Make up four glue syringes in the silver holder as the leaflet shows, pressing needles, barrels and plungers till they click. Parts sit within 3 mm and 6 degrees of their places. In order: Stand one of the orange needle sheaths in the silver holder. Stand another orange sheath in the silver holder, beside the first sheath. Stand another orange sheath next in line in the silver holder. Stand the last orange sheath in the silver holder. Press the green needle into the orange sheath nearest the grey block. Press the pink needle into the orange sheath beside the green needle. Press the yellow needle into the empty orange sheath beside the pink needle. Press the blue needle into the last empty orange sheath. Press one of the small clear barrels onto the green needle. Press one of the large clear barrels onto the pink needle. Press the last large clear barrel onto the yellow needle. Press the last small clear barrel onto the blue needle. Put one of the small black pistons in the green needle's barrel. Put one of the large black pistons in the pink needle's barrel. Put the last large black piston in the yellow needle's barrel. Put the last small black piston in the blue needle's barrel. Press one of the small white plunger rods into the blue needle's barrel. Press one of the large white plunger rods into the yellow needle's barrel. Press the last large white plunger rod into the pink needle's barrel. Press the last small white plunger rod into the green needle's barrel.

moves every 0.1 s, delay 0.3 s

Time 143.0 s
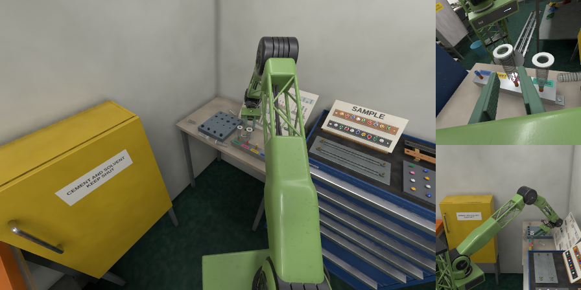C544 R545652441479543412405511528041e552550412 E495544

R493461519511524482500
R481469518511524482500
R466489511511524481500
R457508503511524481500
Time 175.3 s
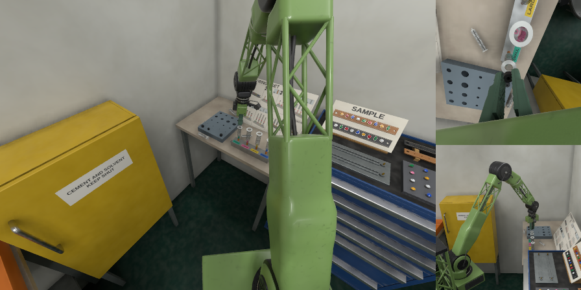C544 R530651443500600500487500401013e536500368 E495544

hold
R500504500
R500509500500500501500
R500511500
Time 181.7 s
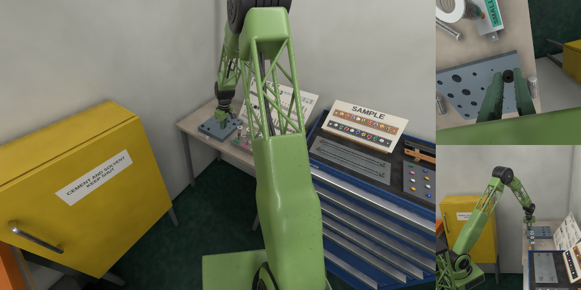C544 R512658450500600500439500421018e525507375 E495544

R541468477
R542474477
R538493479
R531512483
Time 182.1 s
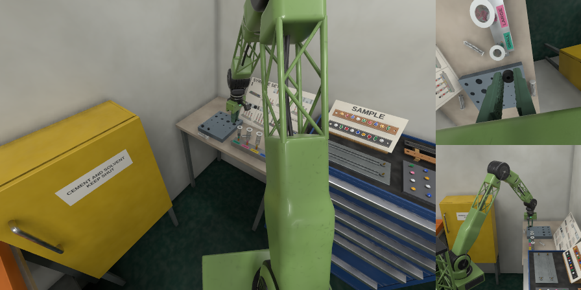C544 R527644442500600500439500421018e536495361 E495544

R518521491
R508518496
R501513499
R500507500
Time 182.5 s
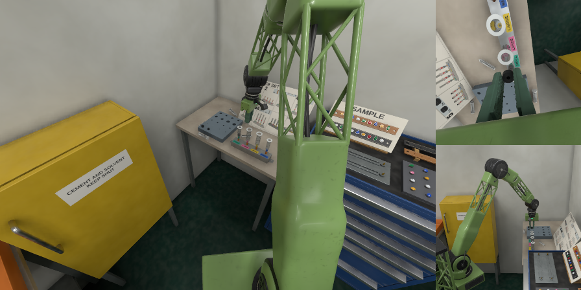C544 R542644434500600500439500421018e543493358 E495544

R500502500
hold
hold
R499504500
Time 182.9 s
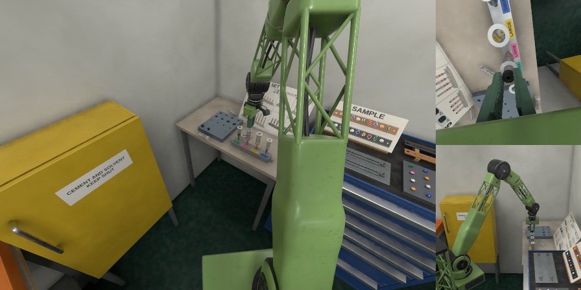C544 R542648433500600500439500421018e543495361 E495544

R499508500
R499510500501500500500
R500509500
R500508500
R500506500
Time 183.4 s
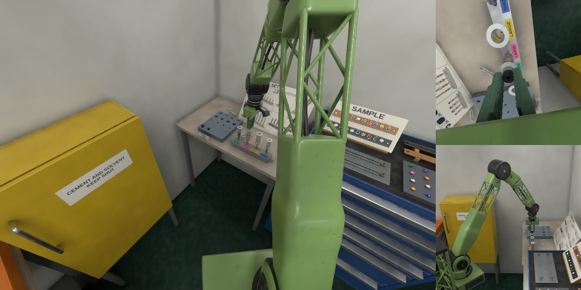C544 R542650433500600500439500421018e543496362 E495544

hold
hold
hold
R500501500500500499510
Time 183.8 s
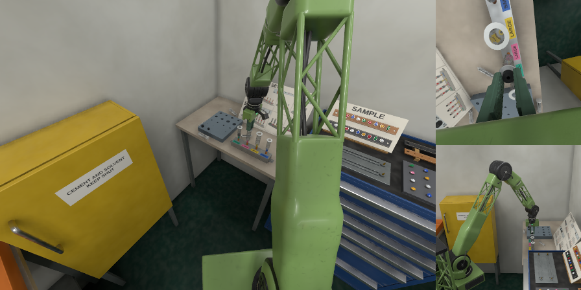C544 R542653433500600501439500421018e543497364 E495544

R500500500500500499506
hold
R500500500500500500497
hold
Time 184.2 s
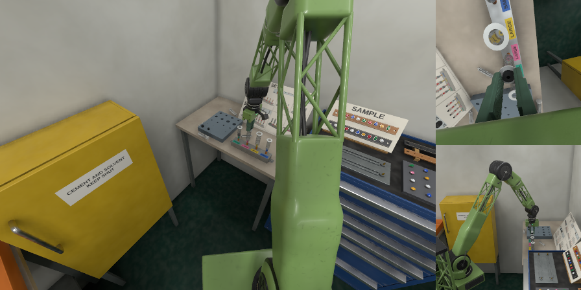C544 R542653433501600501439501421024e543497364 E495544

hold
hold
R500496500
R499492501
R494490504
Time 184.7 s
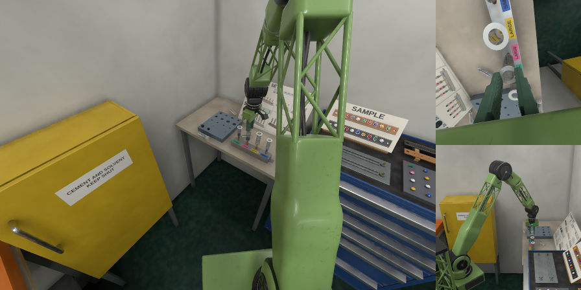C544 R542653433501600501439501421022e543497364 E495544

R486492509500500500515
R474499517
R464507523
R458514527
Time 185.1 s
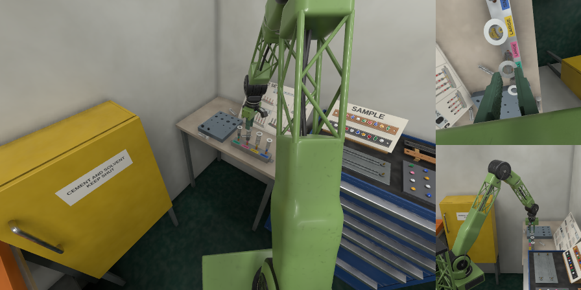C544 R538649436501600501439501421022e541496363 E495544

R456514528500500501500
R456514529
R456514529
R456514528
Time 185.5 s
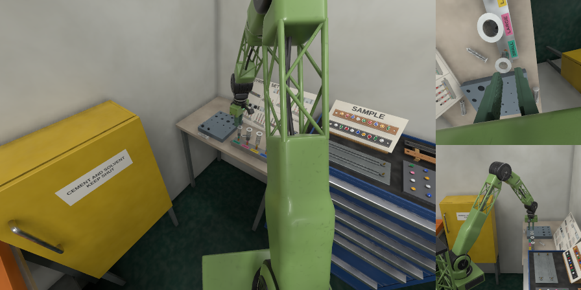C544 R520654448500600500439500421033e531503371 E495544

R456514528
R456514528500501500500
R456514528
R456514528
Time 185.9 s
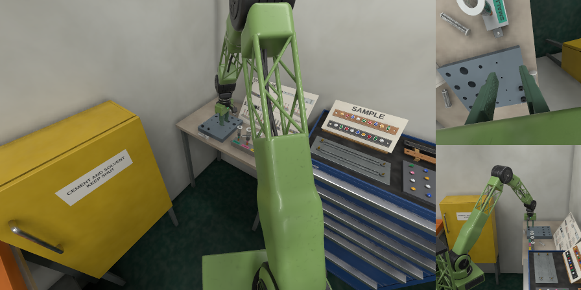C544 R504660458500600500439500421037e520513380 E495544

R457514528
R461514526
R467513522
R478512514
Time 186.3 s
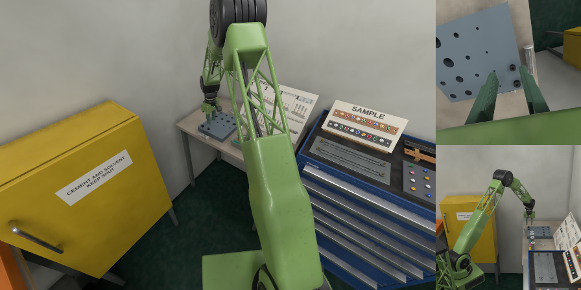C544 R485666470501600500439500421037e508524389 E495544

R488510507
R496507502
R499504501500500501500
hold
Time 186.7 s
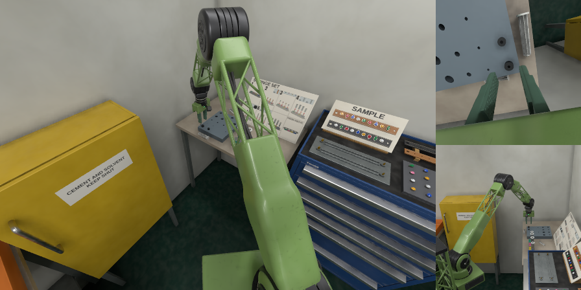C544 R475671477501600500439500421037e502532394 E495544

hold
hold
R501505500500500500492
R501511500
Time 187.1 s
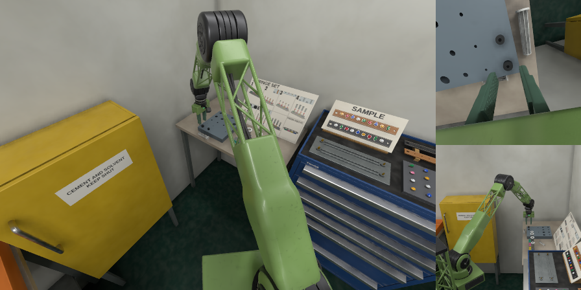C544 R475672477500600500439500421037e502533394 E495544

R501516499
R501517499
R501515500
R500512500
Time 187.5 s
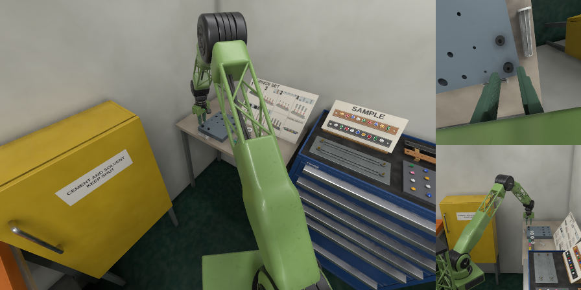C544 R475677477500600500439500421029e501535396 E495544

R500507500
R500504500
R500502500
R500500500501500500471
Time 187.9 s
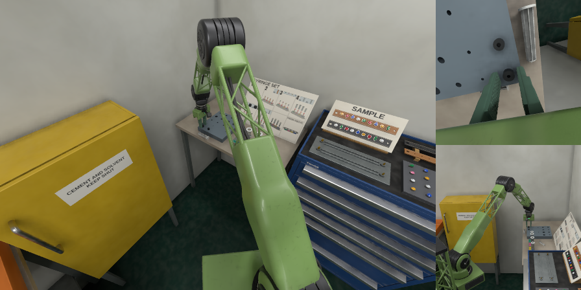C544 R475681477500600500439500421029e501538398 E495544

R500500500
R500500500500500500500
hold
R500500500
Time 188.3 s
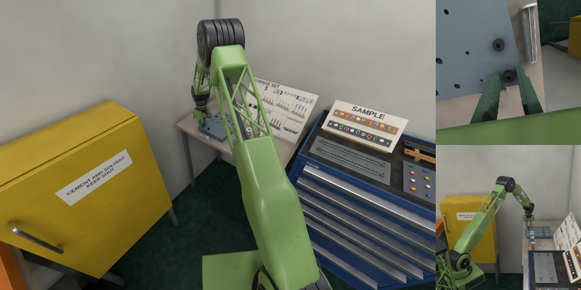C544 R475681477500600500439500421019e501538398 E495544

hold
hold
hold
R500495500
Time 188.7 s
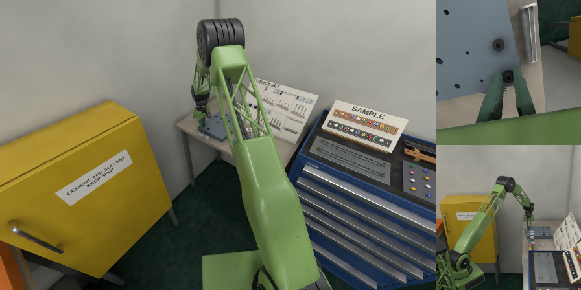C544 R475681477500600500439500421018e501538398 E495544

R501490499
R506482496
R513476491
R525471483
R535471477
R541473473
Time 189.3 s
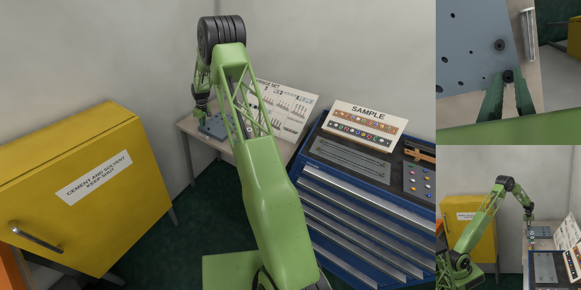C544 R477676476500600500439500421018e503532394 E495544

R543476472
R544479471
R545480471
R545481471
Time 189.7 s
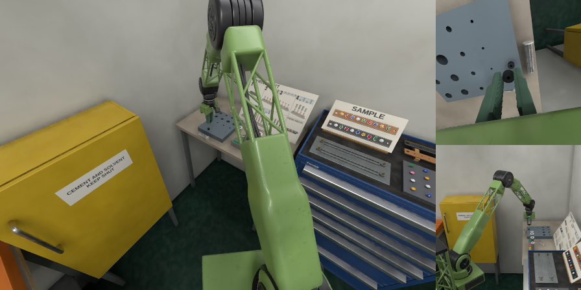C544 R494663464500600501439500421019e514518385 E495544

R545482470
R545482470
R545483470
R545483470
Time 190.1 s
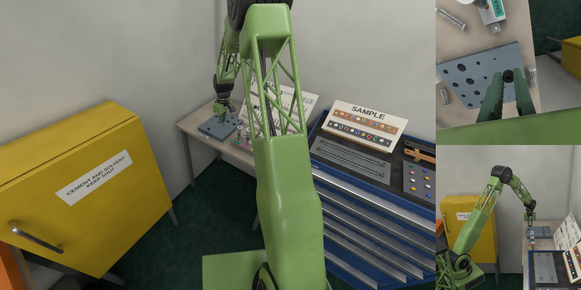C544 R513655452500600500439500421018e526506374 E495544

R546485470
R546487470
R546489471499499500500
R543494472
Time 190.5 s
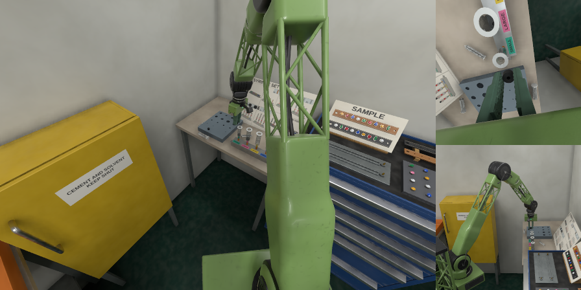C544 R530649440500600500439500421018e538497363 E495544

R538500475
R526505483500500499500
R514507491
R505507497
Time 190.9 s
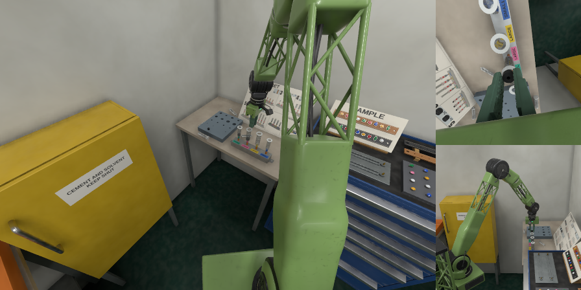C544 R549645428499600500439499421018e548491355 E495544

R502505499
hold
hold
hold
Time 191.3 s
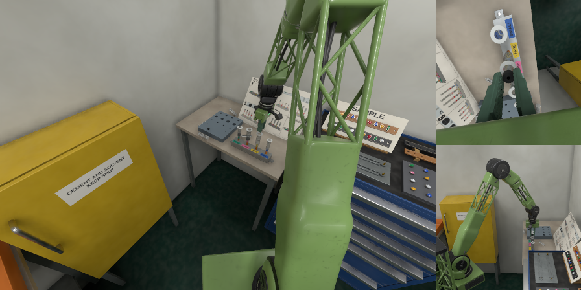C544 R555648424500600500439500421018e550491356 E495544

R499504501
R499509501
R499511501
R499509500
R500507500
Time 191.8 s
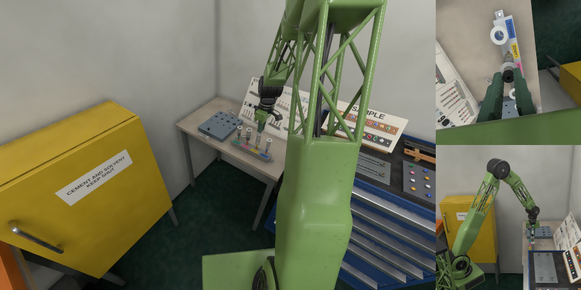C544 R554649425500600500439500421018e550492357 E495544

R500505500
hold
hold
hold
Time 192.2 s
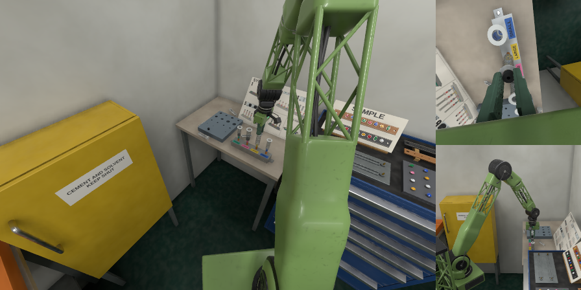C544 R554653424500600500439500421018e550494359 E495544

R500500500500500500510
R500500500500500500506
hold
hold
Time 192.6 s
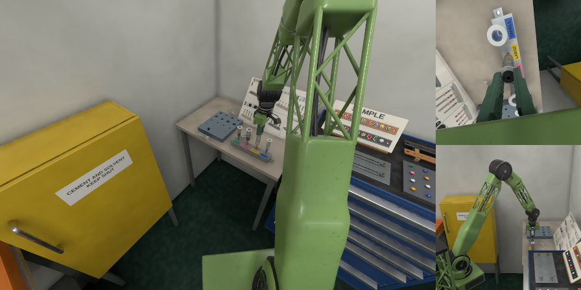C544 R554653424500600500439500421023e550494360 E495544

hold
hold
R500496500
R499491501
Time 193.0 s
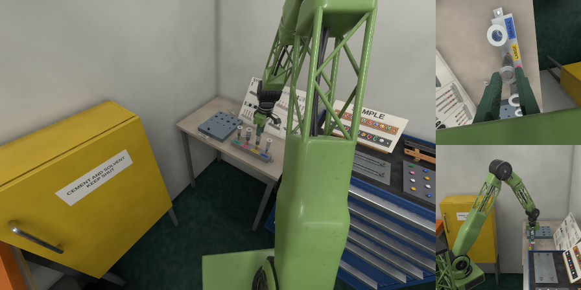C544 R554653424500600500439500421024e550494359 E495544

R493485505
R485484510500500500509
R471489518
R460497526
R454505529
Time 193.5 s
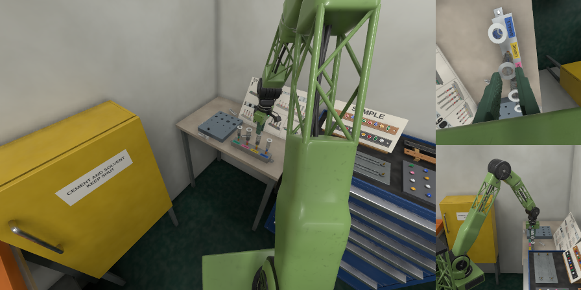C544 R551648427500600500439500421025e548492357 E495544

R454508529
R454511529
R454513530
R455514530
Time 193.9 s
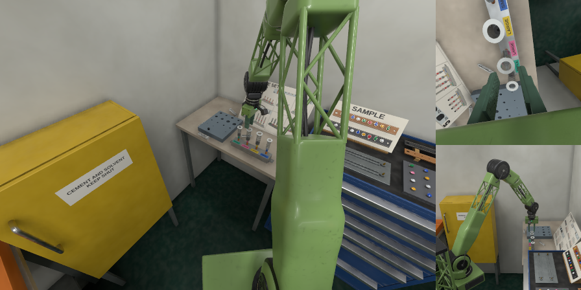C544 R535648437500600500439500421033e538497364 E495544

R455515529
R455516529
R455516529
R456519528
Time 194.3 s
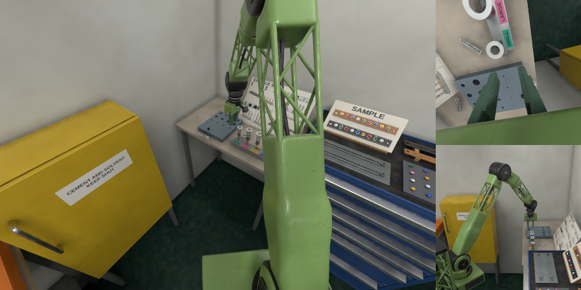C544 R513654451500600499439500421033e526506374 E495544

R457521527
R462524524
R468524520
R480521514501501501500
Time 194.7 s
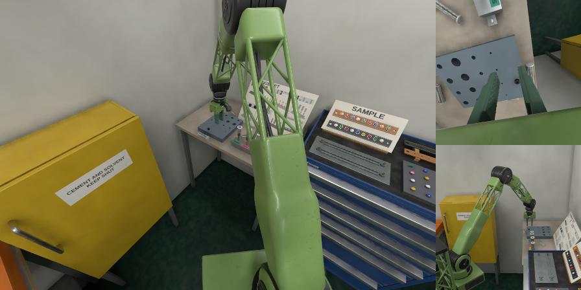C544 R497661462500600499439500421033e514517384 E495544

R489516507
R497509502
R499505500500500500500
R500502500
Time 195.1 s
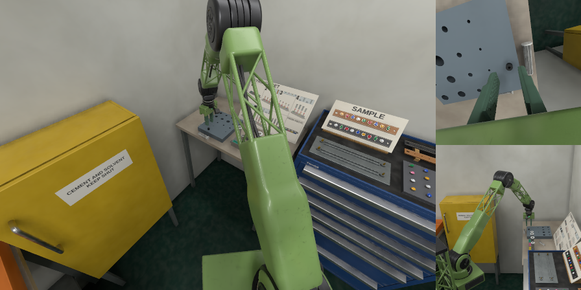C544 R485671469500600500439500421033e508526390 E495544

hold
hold
hold
R501505500500500500492
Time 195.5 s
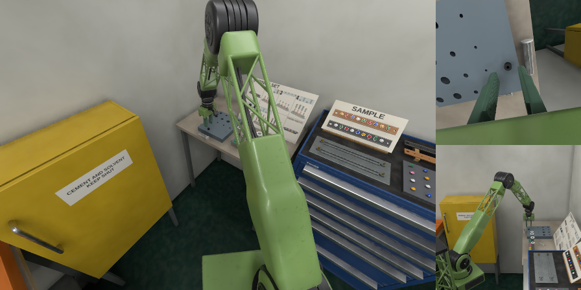C544 R485672469500600500439500421033e507527391 E495544

R501511500
R500516501
R500516500
R500515500
R500512500
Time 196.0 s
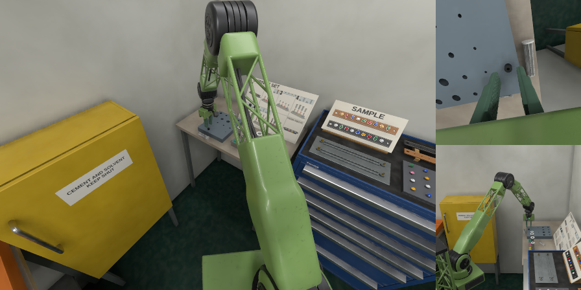C544 R485676469500600500439500421025e507529393 E495544

R500508500
R500504500
hold
hold
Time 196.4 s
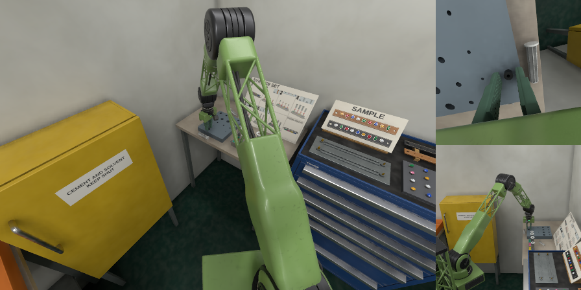C544 R485681469500600500439500421025e506532395 E495544

R500499500500500500475
hold
R500500500
hold
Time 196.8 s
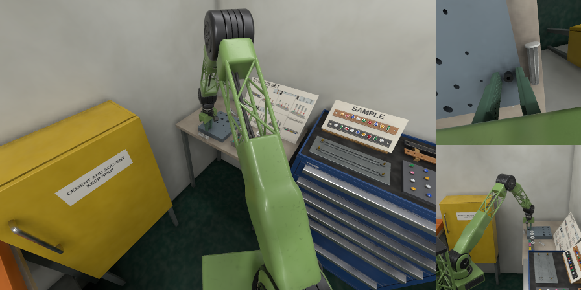C544 R485682470500600500439500421024e506532395 E495544

hold
hold
hold
hold
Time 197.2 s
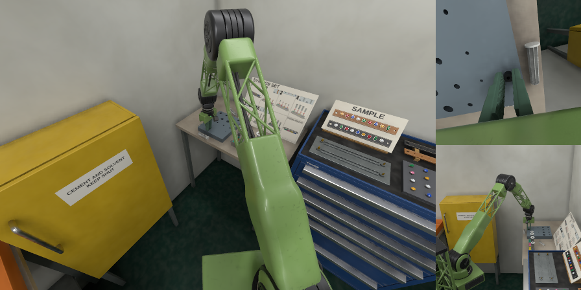C544 R485682470500600500439500421014e506532395 E495544

R500496500
R500490500
R503479498
R507470495
R516463489
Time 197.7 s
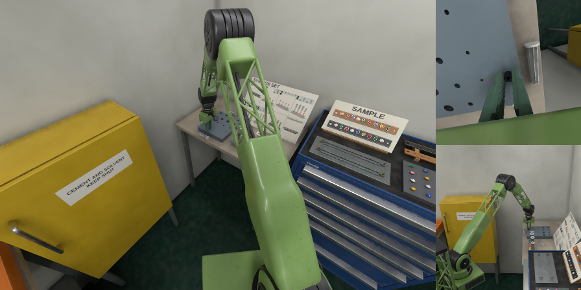C544 R485679469500600500439500421013e507531394 E495544

R525462483
R534466477
R540472474
R543477472
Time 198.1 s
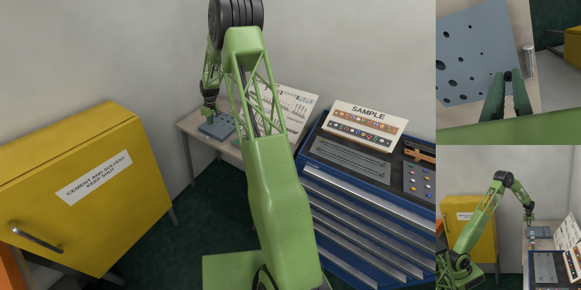C544 R491665465500600500438500421013e512520386 E495544

R544480471
R544482471
R545483471
R545484470
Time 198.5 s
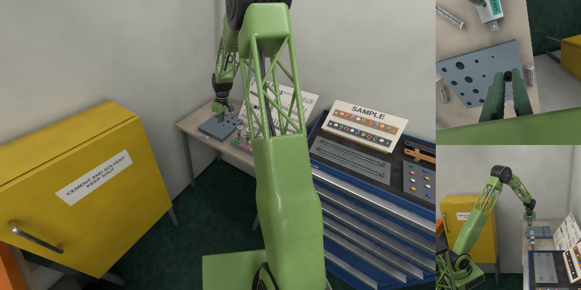C544 R511654452499600500439500421013e524507375 E495544

R545485470
R545486470
R545486470
R546487470500499499500
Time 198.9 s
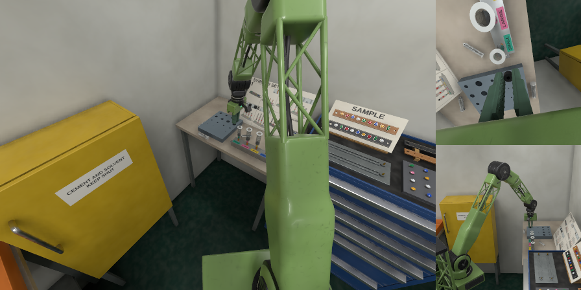C544 R528648441499600500439500421013e535498364 E495544

R546489470
R546493470
R545498471499500500500
R539510475
